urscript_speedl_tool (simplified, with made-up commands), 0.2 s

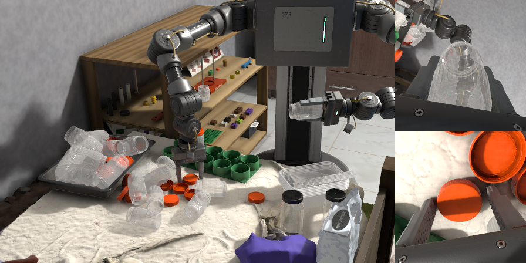R -68 910 1494, 0 100 0, -95 0 -30, 68. L 314 655 1470, -100 0 -6, 2 -96 -29, 53. Base. Camera 923, -2 44 90, 100 5 0

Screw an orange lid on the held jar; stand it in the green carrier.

right: speedl(in_tool([0.002, 0.002, 0.000, 0.00, 0.00, 0.00]), a=5)
right: rq_move(190)
left: speedl(in_tool([0.000, 0.000, 0.000, 0.00, 0.00, 0.00]), a=5)
left: rq_move(153)
set_base([0.000, 0.000, 0.00])
